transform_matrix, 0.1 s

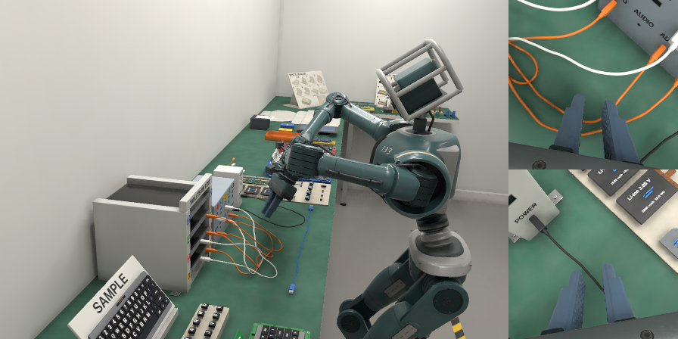R 490 -199 918, 43 -26 -87, -52 -85 0, 20. L 474 70 923, 43 25 -86, 51 -86 0, 20. Base. Camera 253 1491 1544, 18 -93 -31, -98 -20 4
right matrix: 0.737 -0.523 0.428 0.490 -0.453 -0.853 -0.261 -0.199 0.502 -0.001 -0.865 0.918; gripper: 0.020
left matrix: 0.743 0.510 0.433 0.474 0.443 -0.860 0.254 0.070 0.502 0.003 -0.865 0.923; gripper: 0.020
base: 0.000 0.000 0.000

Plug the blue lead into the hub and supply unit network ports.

right matrix: 0.660 -0.650 0.377 0.461 -0.560 -0.760 -0.330 -0.203 0.501 0.006 -0.865 0.917
left matrix: 0.661 0.646 0.381 0.450 0.561 -0.763 0.321 0.114 0.498 0.001 -0.867 0.922
